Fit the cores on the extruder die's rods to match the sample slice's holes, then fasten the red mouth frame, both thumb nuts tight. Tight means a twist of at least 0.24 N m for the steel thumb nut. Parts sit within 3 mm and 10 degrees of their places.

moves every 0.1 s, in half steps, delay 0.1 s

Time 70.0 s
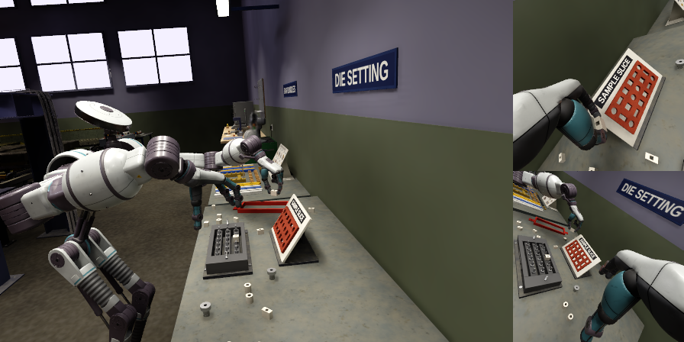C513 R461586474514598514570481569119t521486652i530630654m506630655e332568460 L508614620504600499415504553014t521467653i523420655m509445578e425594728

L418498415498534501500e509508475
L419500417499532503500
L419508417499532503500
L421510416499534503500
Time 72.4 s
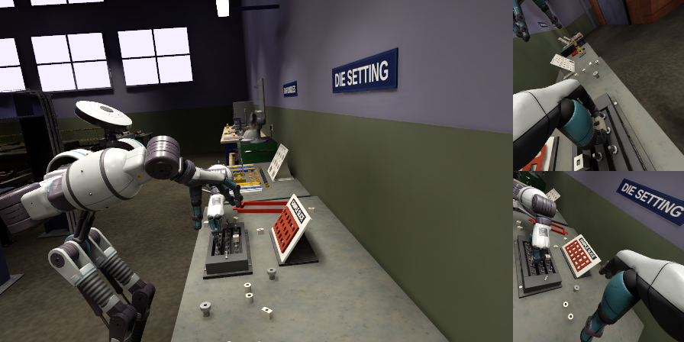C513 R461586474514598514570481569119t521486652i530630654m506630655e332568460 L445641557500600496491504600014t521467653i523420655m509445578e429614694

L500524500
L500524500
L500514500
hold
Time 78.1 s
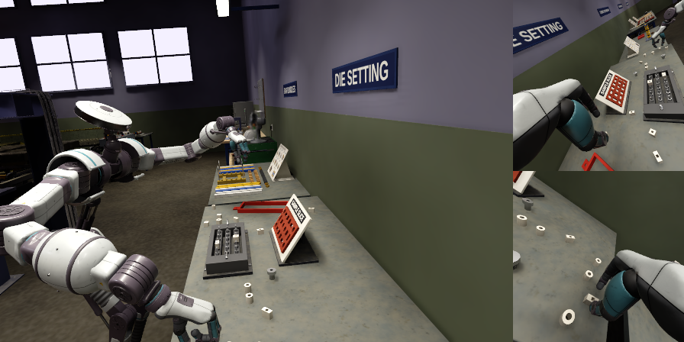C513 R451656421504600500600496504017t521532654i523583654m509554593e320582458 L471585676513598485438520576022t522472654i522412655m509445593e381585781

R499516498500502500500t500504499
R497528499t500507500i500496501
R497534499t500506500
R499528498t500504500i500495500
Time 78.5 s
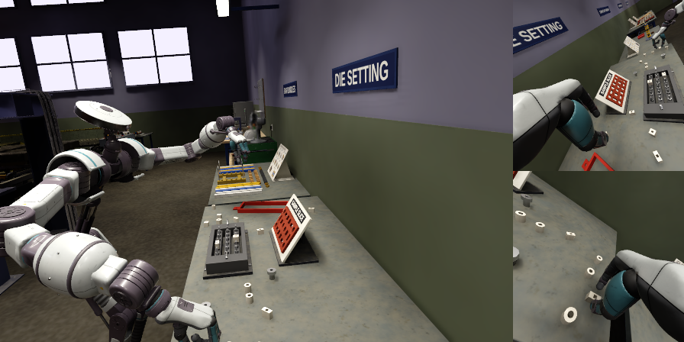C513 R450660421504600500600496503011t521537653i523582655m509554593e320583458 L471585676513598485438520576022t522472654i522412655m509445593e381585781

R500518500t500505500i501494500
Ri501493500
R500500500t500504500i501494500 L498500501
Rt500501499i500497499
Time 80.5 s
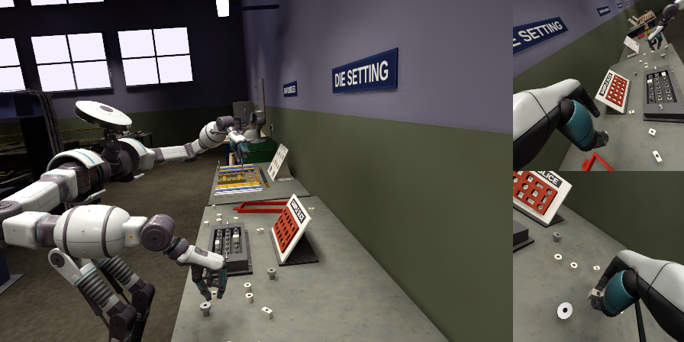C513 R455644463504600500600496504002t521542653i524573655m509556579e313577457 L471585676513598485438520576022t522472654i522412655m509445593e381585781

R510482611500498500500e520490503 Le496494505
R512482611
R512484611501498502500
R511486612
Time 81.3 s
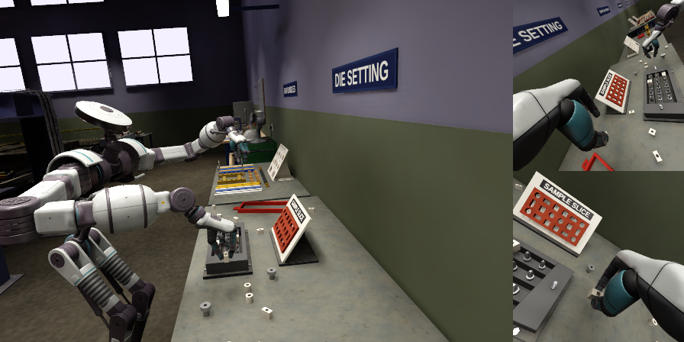C513 R460637510504600501600496506002t521542653i524573655m509556578e326576459 L471585676513598485438520576022t522472654i522412655m509445593e381584781

R512490611500498500500e560502518
R511496612e563502520
R511498612e568504525
R511500612e572500529
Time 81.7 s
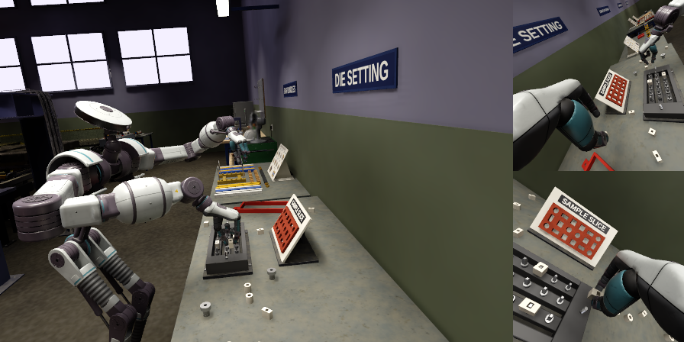C513 R462636534504600500600496507002t521542653i524573655m509556578e339576462 L471585676513598485438520576022t522472654i522412655m509445593e381584781

R510506611500498500500e575504534
R508518595e564508531
R508524573
R503524539
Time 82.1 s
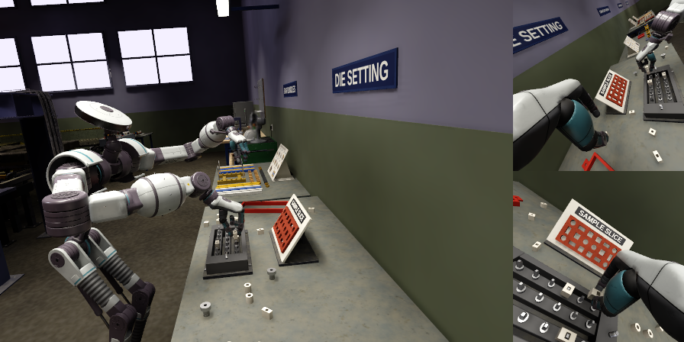C513 R465638556504600500600496507002t521542653i524573655m509556578e354577469 L471585676513598485438520576022t522472654i522412655m509445593e381584781

R500512513
R500502500
hold
hold
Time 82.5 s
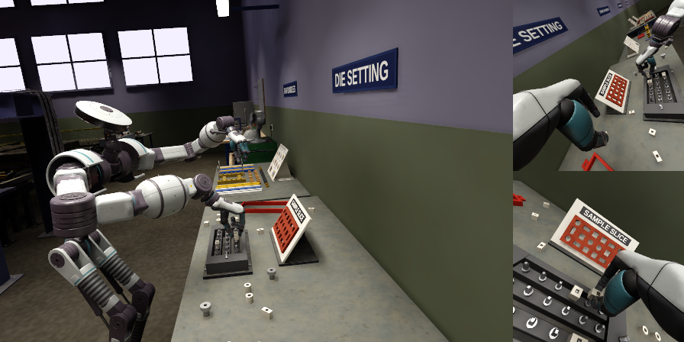C513 R465640559504600500600496507002t521542653i524573655m509556578e358579471 L471585676513598485438520576022t522472654i522412655m509445593e381584781

hold
R497506499500508500500
R495510498500514500500
R496516500 L500500500
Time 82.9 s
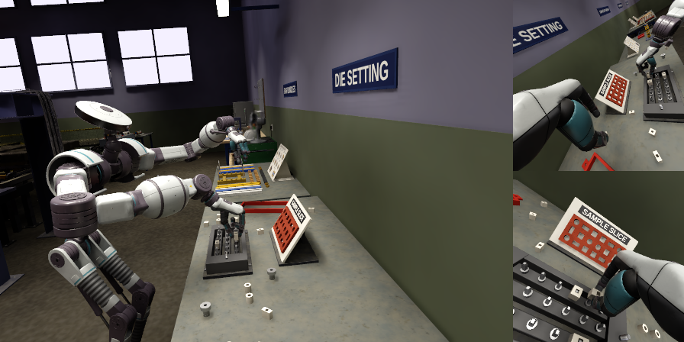C513 R465641559504600500600496504002t521542653i524573655m509556578e358579471 L471585676513598485438520576022t522472654i522412655m509445593e381584781

R497518499
R500520500
R502518499
R500520500
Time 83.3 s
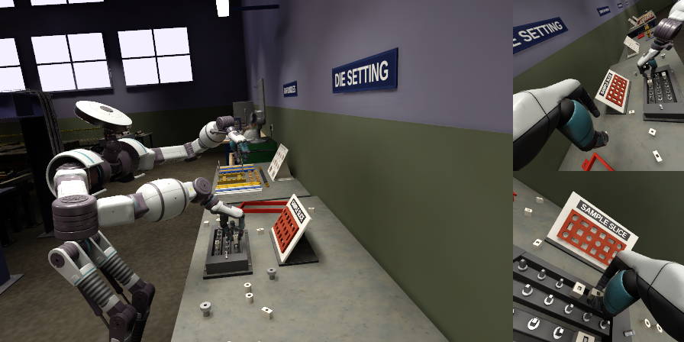C513 R464645559504600500600496501002t521542653i524573655m509556578e358581471 L471585676513598485438520576022t522472654i522412655m509445593e381584781

R500518500
R500512500
hold
hold
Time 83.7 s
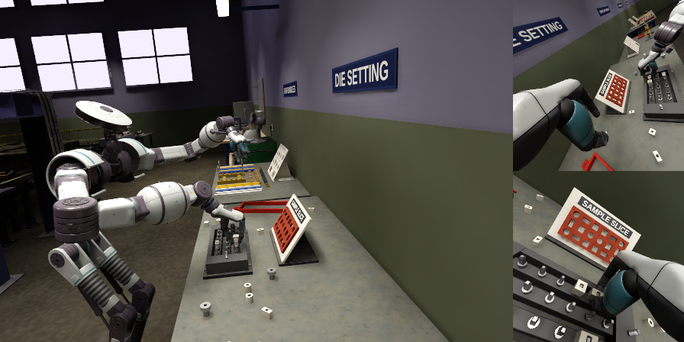C513 R464648559504600500600496501002t521542653i524573655m509556578e358583472 L471585676513598485438520576022t522472654i522412655m509445593e381584781

hold
R500500500t502507498i501493498
R500502500t501500500i500499500
Rt500499500i500501500
hold
Rt500499500i500501500
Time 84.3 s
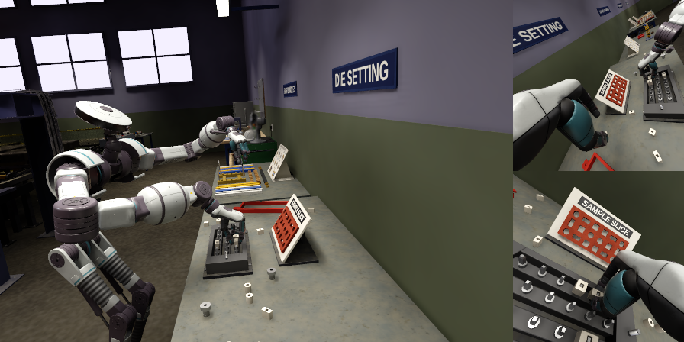C513 R464648559504600500600496501005t521540653i524574655m509556578e358583472 L471585676513598485438520576022t522472654i522412655m509445593e381584781

hold
Rt500496500i499504500
hold
Rt500498500m500500502
R500496500m500499506
R500472500t500497500i499504500m500497507e499484498
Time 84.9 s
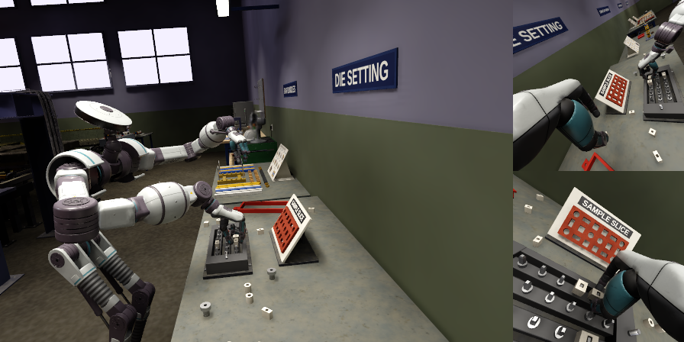C513 R464648559504600500600496501010t521537653i523579655m509556579e358583472 L471585676513598485438520576022t522472654i522412655m509445593e381584781

R501448493500502500500t500493500i499507499m500499508e495472496
R506442460500504500500t500492500i499508499e479470486
R512454425500506500500m500501505e460478476
R517472400501506502500e452484474
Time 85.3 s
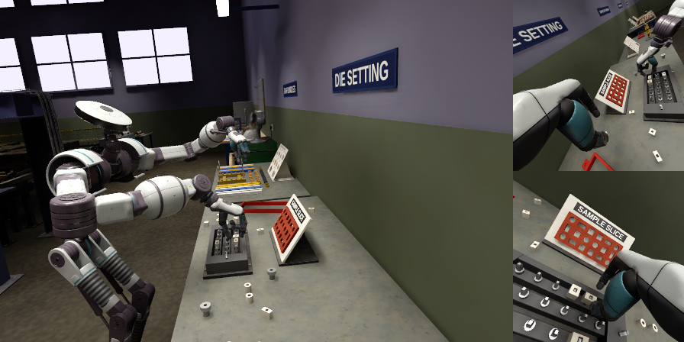C513 R465640556504600500600496500018t521531653i523585654m509554588e357578470 L471585676513598485438520576022t522472654i522412655m509445593e381584781

R519484392500506500500m500500503
R520496389500508500500m500500503
R519498392500508500500
R517502393500508500500e462496484
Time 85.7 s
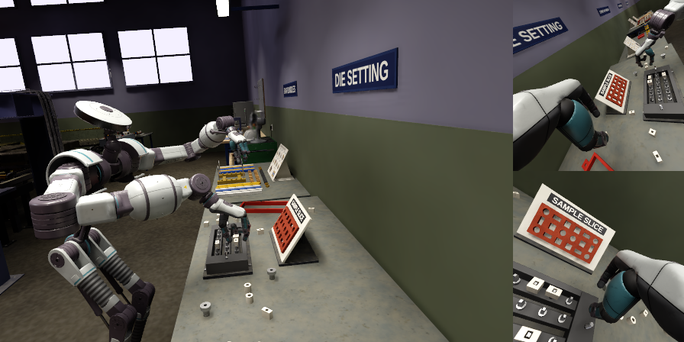C513 R468635533504600500600496495022t521529653i522588654m509554592e347576465 L471585676513598485438520576022t522472654i522412655m509445593e381584781

R519504392500508500500e468496488
R519506392499508498500e471498488
R517510393500508500500e477500492
R518510390500508500500e480502493
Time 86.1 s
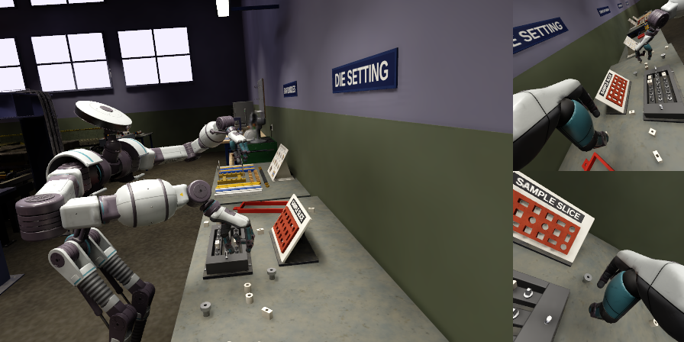C513 R472636511504600500599496490022t521528653i522588654m509554593e340576463 L471585676513598485438520576022t522472654i522412655m509445593e381584781

R520508389499508498500e484504495
R517516393499506498500e486506496
R520510394499508498500e495500498
R517516393498508501500
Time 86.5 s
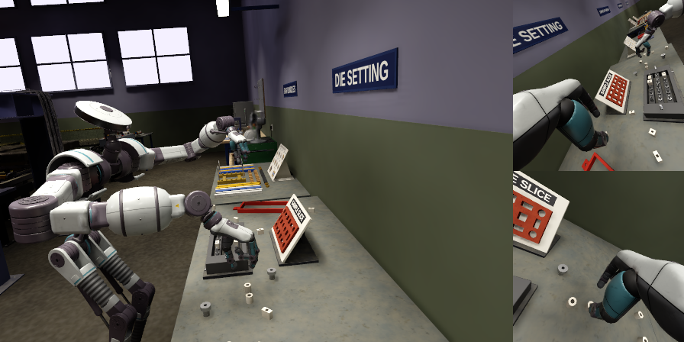C513 R476638488504600500599496485022t521528653i522588654m509554593e336577462 L471584676513598485438520576022t522472654i522412655m509445593e381584781

R518514395499508498500
R517516393499508498500
R517522393497508499500e514508506
R518522395497508499500e520504507
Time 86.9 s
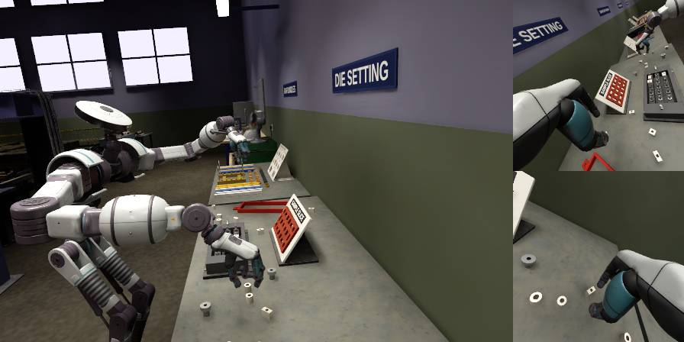C513 R479642465504600500598496479022t521528653i522588654m509554593e337578462 L471585676513598485438520576022t522472654i522412655m509445593e381584781

R518524395499508498500e525508509
R518530395499508498500e532514512
R518532399499508498500
R514540415497506499500
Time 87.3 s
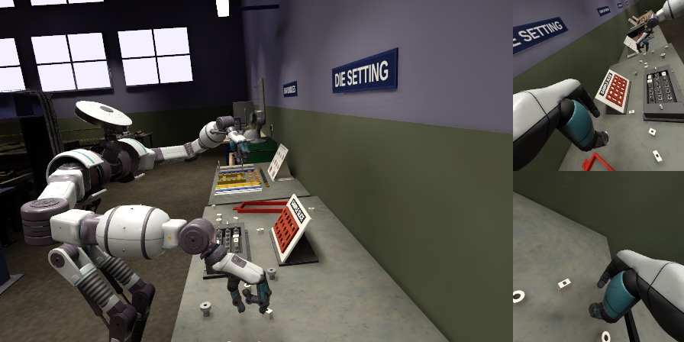C513 R483647442504600500596496474022t521528653i522588654m509554593e343580464 L471585676513598485438520576022t522472654i522412655m509445593e381584781

R512544437497504499500
R507530467
R503514489
R500504500
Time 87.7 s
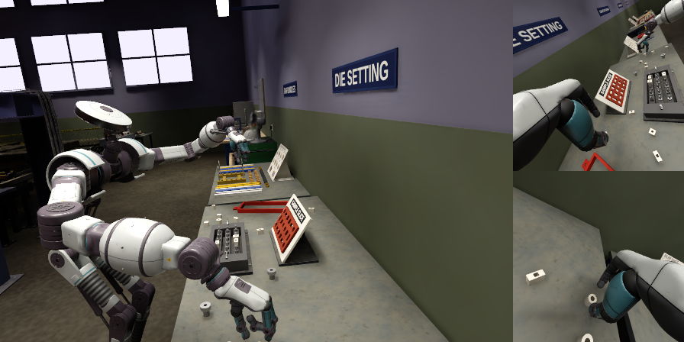C513 R485655428504600500596496471022t521528653i522588654m509554593e350585467 L471585676513598485438520576022t522472654i522412655m509445593e381584781

hold
hold
hold
R503516501t500501500
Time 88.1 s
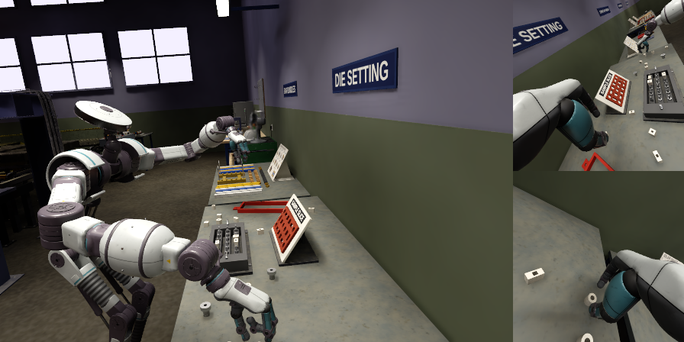C513 R485655428504600499596496471022t521528653i522588654m509554593e350585467 L471585676513598485438520576022t522472654i522412655m509445593e381584781

R504532503t500505500i500497500
R504538503
R502530499t500504500i500497500
R499518498t500504500i500497500
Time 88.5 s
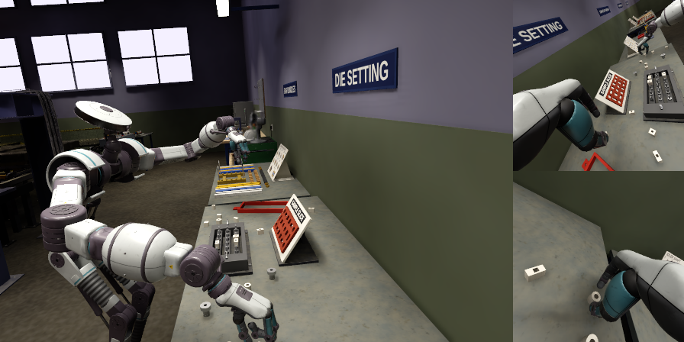C513 R486661428504600499596496471018t521532653i522586654m509554593e351587468 L471585676513598485438520576022t522472654i522412655m509445593e381584781

Ri500497500
R500500500t500503500i500497500
Rt500503500i500497500
Rt500504500i500497500
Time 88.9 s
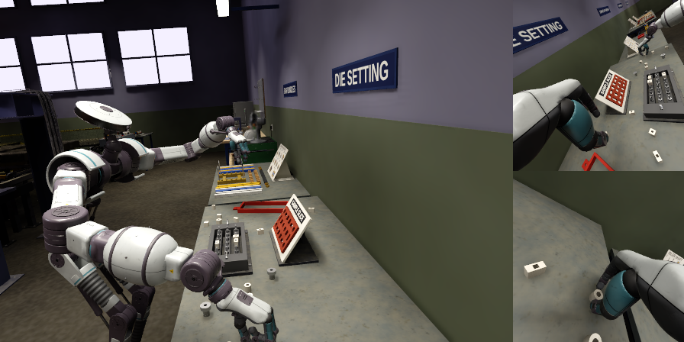C513 R486663428504600499596496471012t521536653i523583654m509554593e352589469 L471585676513598485438520576022t522472654i522412655m509445593e381584781

Ri500497500
Rt500504500i500497500
Rt500499500i500496500
Rt500504499m500500499
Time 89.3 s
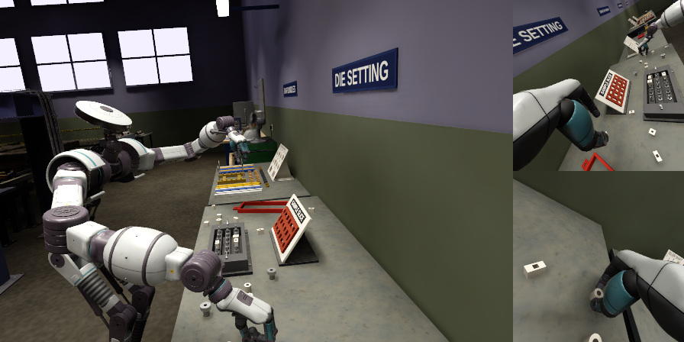C513 R486663428504600499596496471007t521539653i523580655m509554593e352589469 L471585676513598485438520576022t522472654i522412655m509445593e381584781

Rt501509497i501492497m500500496
Rt502514496i502489496
Rm500500496
Rt501513496i502489497m500500496
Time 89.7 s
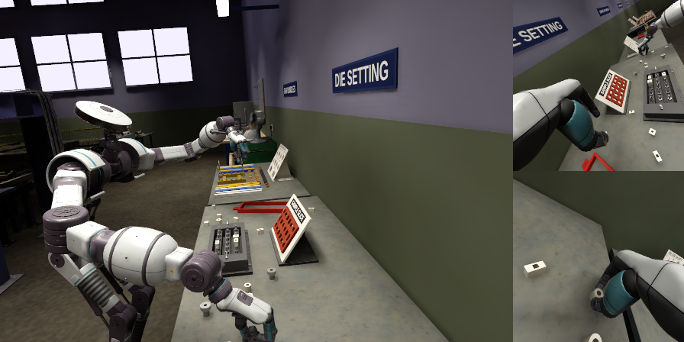C513 R486663428504600499596496471005t522541653i524578654m509554589e352589469 L471585676513598485438520576022t522472654i522412655m509445593e381584781

Rm500500496
Rm500500496
Rt502512497i501488497m500500496
hold
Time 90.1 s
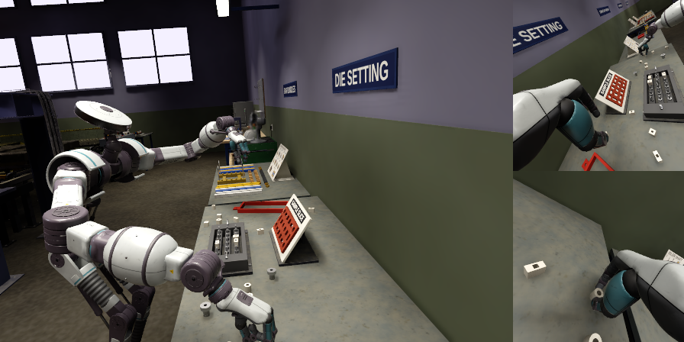C513 R486663428504600499596496471005t521541652i524578654m509554584e352589469 L471585676513598485438520576022t522472654i522412655m509445593e381584781

R499496503m500500496
R498476508
R496452518e484470488
R492442548m500501498
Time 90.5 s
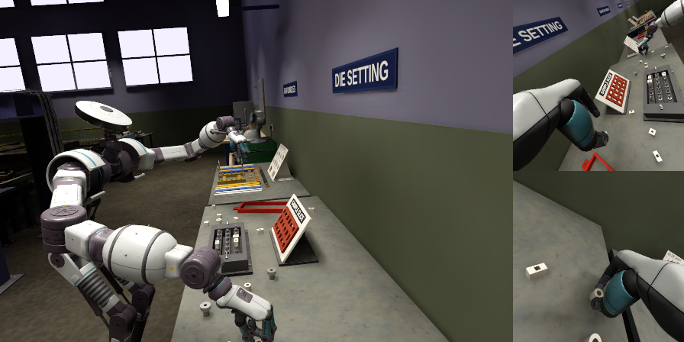C513 R486660429504600499596495471005t521541653i523578654m509554580e351588468 L471585676513598485438520576022t522472654i522412655m509445593e381584781

R485446578
R481454596
R482462601
R483470604e474480489
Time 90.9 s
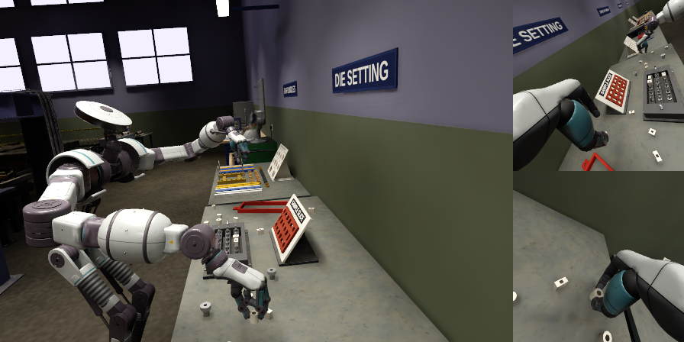C513 R483649446505600498595495471006t521541653i523578654m509555578e343581464 L471585676513598485438520576022t522472654i522412655m509445593e381584781

R483472604e485482492
R483474607e488486495
R480478606502498504500e489492497
R482480605e497492499
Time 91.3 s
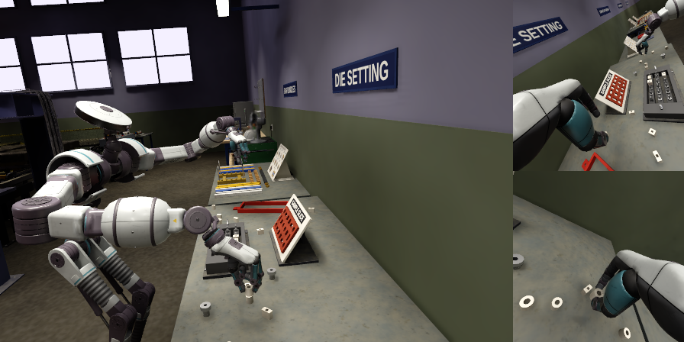C513 R479643468505600498595495471006t521541653i523578654m509555578e338578462 L471585676513598485438520576022t522472654i522412655m509445593e381584781

R482482605e503494501
R483482607e505494502
R483482607e511494503
R481486608501498502500e520496507
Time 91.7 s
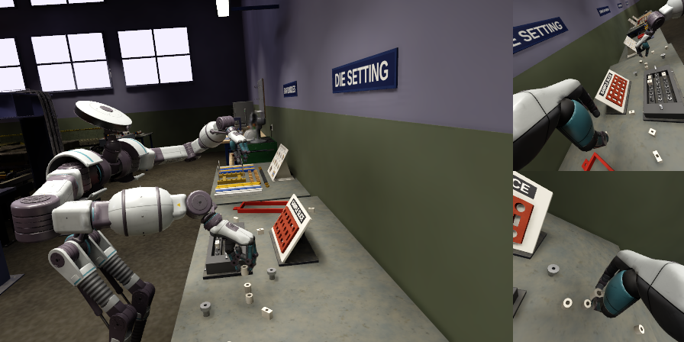C513 R475639490504600499596496471006t521541653i523578654m509555578e338576462 L471585676513598485438520576022t522472654i522412655m509445593e381584781

R481488608e523496508
R483488607e525496509
R480492606e532500512
R483490607e538498516
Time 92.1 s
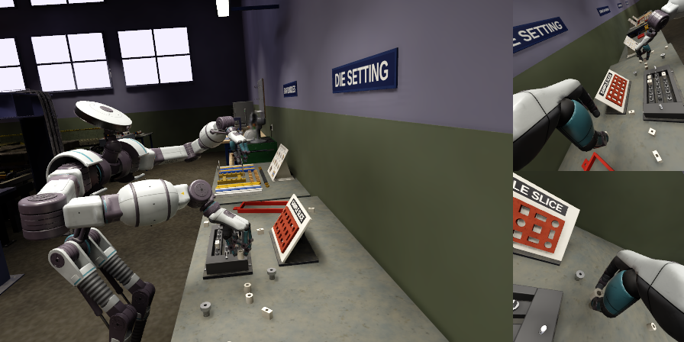C513 R471637513504600499596496472006t521541653i523578654m509555578e342576463 L471585676513598485438520576022t522472654i522412655m509445593e381584781

R483494607t504512497e542498518
R482500610e544500519
R483504604500498500500e550504525
R484520588e545512524
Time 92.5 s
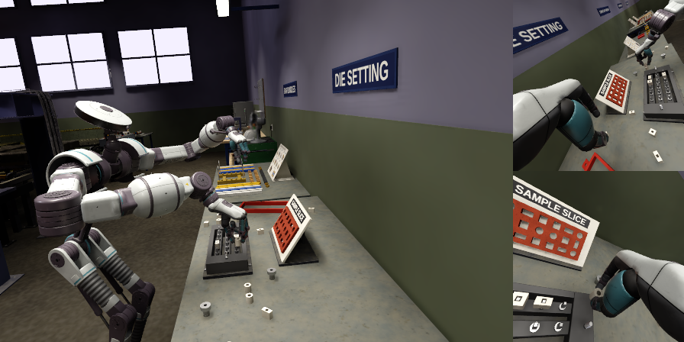C513 R468636536504600499596496472006t523541653i523578654m509555578e350575467 L471585676513598485438520576022t522472654i522412655m509445593e381584781

R489524567e535510520
R493524538e523508513
R498514513t501512497
hold
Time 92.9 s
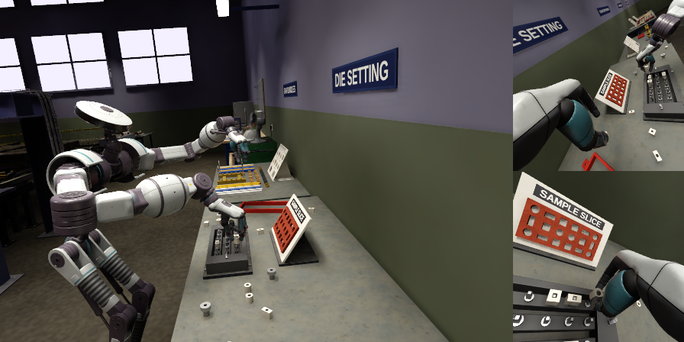C513 R466640548504600498596496472006t523541653i523578654m509555578e358578471 L471585676513598485438520576022t522472654i522412655m509445593e381584781

hold
R500500500
hold
hold
R496502500
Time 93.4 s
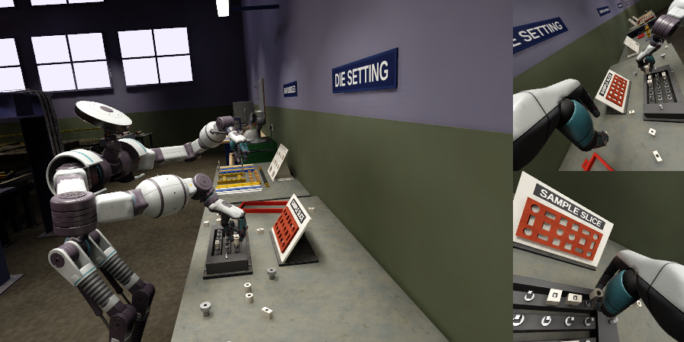C513 R466640548504600499596496472006t522541653i523578654m509555578e358578471 L471585676513598485438520576022t522472654i522412655m509445593e381584781

R493504499
R493506499
R496506500
R497510499
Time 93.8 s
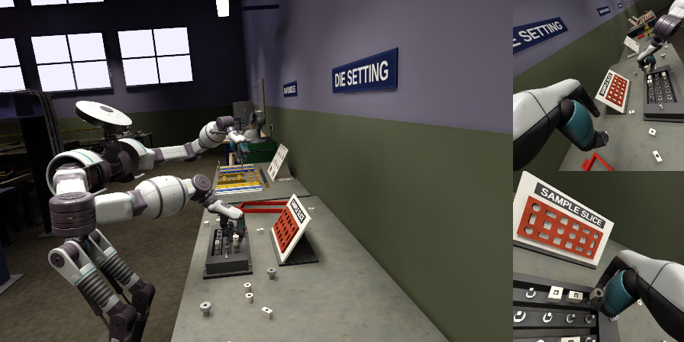C513 R465641548504600499596496473006t522541653i523578654m509555578e357578471 L471585676513598485438520576022t522472654i522412655m509445593e381584781

R499516498
R500520500
R500520500
R500520500
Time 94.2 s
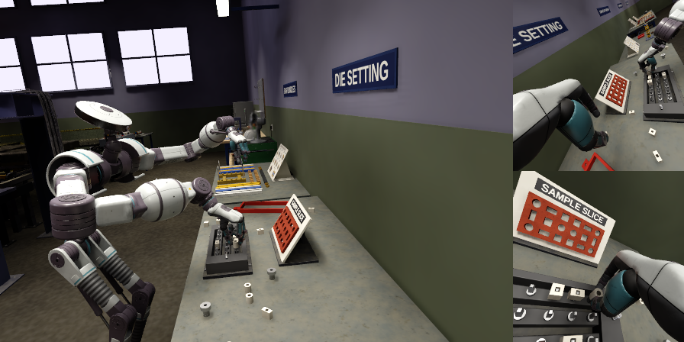C513 R464645548504600499596496473006t522541653i523578654m509555578e357580471 L471585676513598485438520576022t522472654i522412655m509445593e381584781

R500518500
R500510500
hold
hold
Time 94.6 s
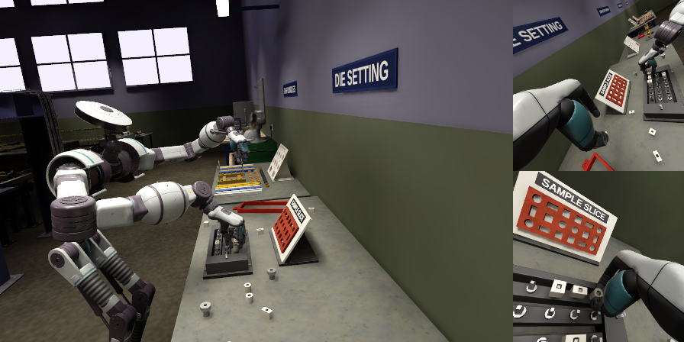C513 R464648548504600499596496472006t522541653i523578654m509555578e357581471 L471585676513598485438520576022t522472654i522412655m509445593e381584781

R500502500t500509497i501491497
Rt500503499i500497499
Rt500499500i500501500
hold
Rt501499500i500501500
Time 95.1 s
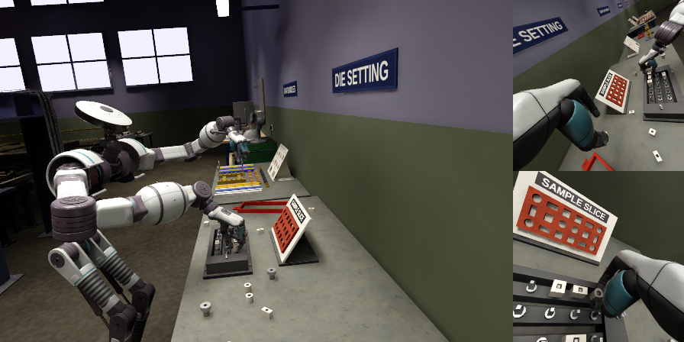C513 R464648548504600499596496472007t522540653i523579654m509555578e357581471 L471585676513598485438520576022t522472654i522412655m509445593e381584781

hold
Rt501497500i500503500
Rt500496500i499504500
Ri500503500m500500502
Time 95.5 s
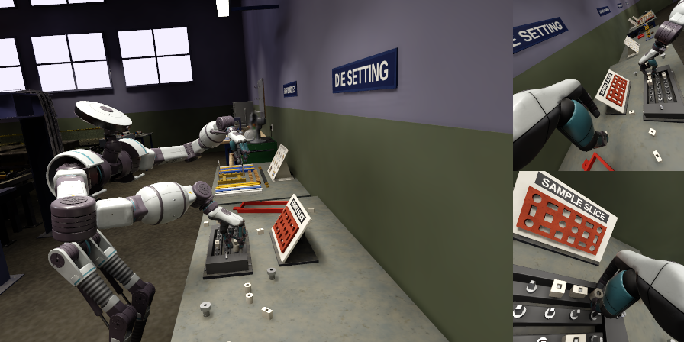C513 R464648548504600499596496473010t522538653i523581654m509555578e357581471 L471585676513598485438520576022t522472654i522412655m509445593e381584781

R500496500t500497500i500501500m500499507
R500474500t499494500i499504500m500500507e499482498
R499450494t499493500m500500507
R501442463t499493500m499500507
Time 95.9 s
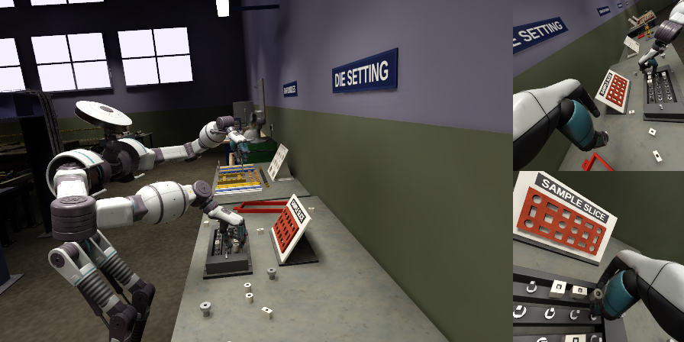C513 R464646548504600499596496473015t522534653i523585654m509555584e357580471 L471585676513598485438520576022t522472654i522412655m509445593e381584781

R500454428t500497500i500501500m499499506
R502468402e437484468
R501486393m500500502e436488471
R503496392e438496474
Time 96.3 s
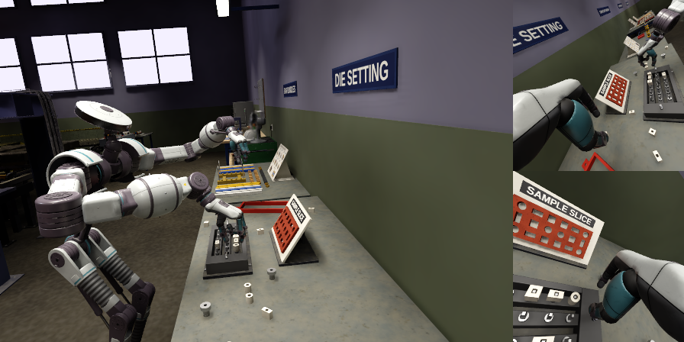C513 R464636535504600499596496473023t521528653i522588655m508554591e349576466 L471585676513598485438520576022t522472654i522412655m509445593e381584781

R503500392e446498479
R503504392500502500500e449498482
R503506392e453500484
R503506392e457500487
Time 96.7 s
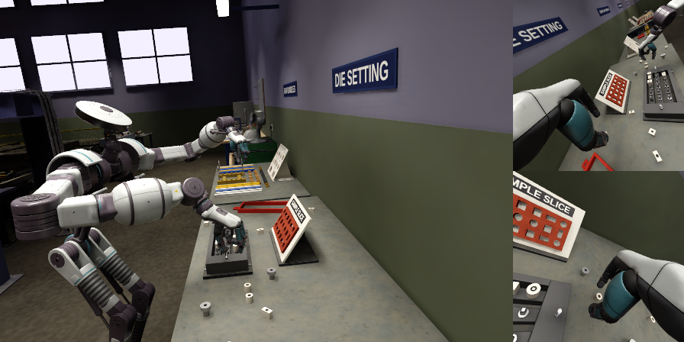C513 R465636512503600499596496472023t522528653i522588655m508554592e337575462 L471585676513598485438520576022t522472654i522412655m509445593e381584781

R500512391e459502488
R501512393e465502489
R501514393e468506492
R503512392e477506494
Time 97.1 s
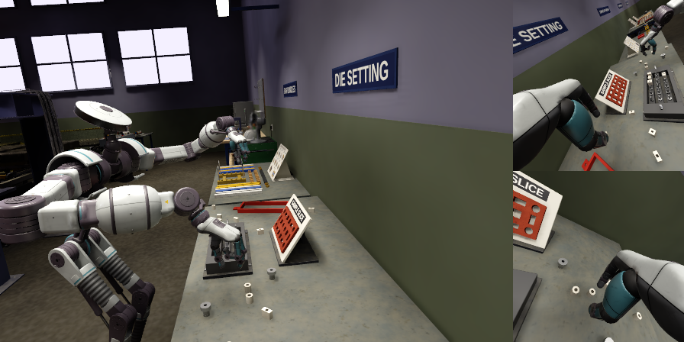C513 R465638489503600499596497472023t522528653i522588655m508554592e328575459 L471585676513598485438520576022t522472654i522412655m509445593e381584781

R503514392e482500496
R502522394e485504497
R502520394499502498500e487504498
R502524394e497506499
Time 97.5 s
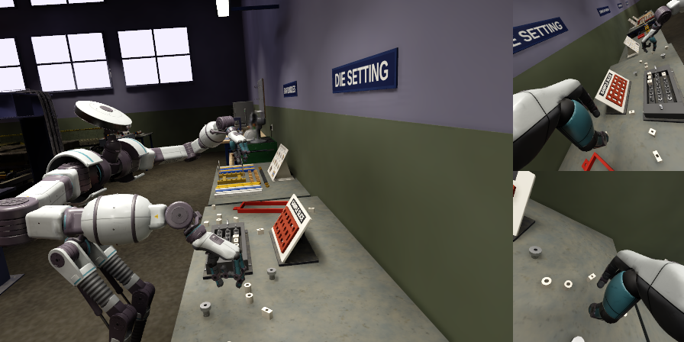C513 R465641466503600499596497472023t522528653i522588655m508554592e324576458 L471585676513598485438520576022t522472654i522412655m509445593e380584781

R502526394e503506501
R501530397
R502534402
R501540418499502498500
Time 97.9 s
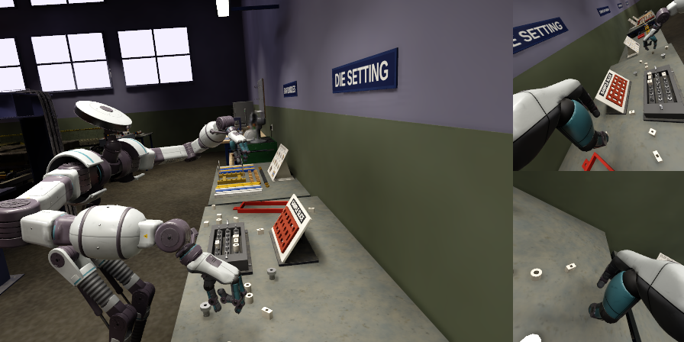C513 R466647444503600499596497471023t522528653i522588655m508554592e325578459 L471584676513598485438520576022t522472654i522412655m509445593e381584781

R501544438
R501532468
R501516490
hold
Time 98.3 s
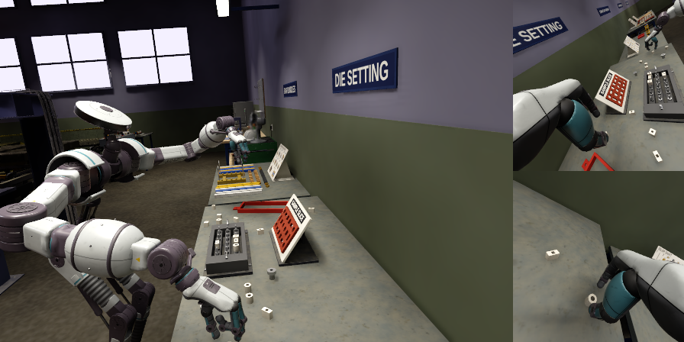C513 R466655430504600500596496471023t522528653i522588655m508554592e328581459 L471585676513598485438520576022t522472654i522412655m509445593e381584781

hold
hold
hold
R500516500t500502500i500499500
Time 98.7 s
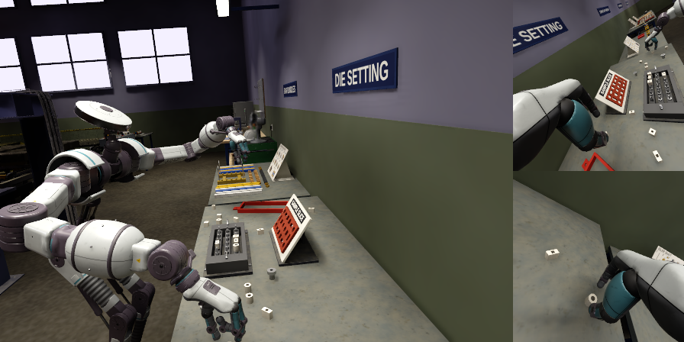C513 R466655430504600499596496471023t522528653i522588655m508554592e328581459 L471585676513598485438520576022t522472654i522412655m509445593e381584781

R500530500t500505500i500496500
R500536500
R500530500t499504500i500496500
R500518500t500504500i501496500
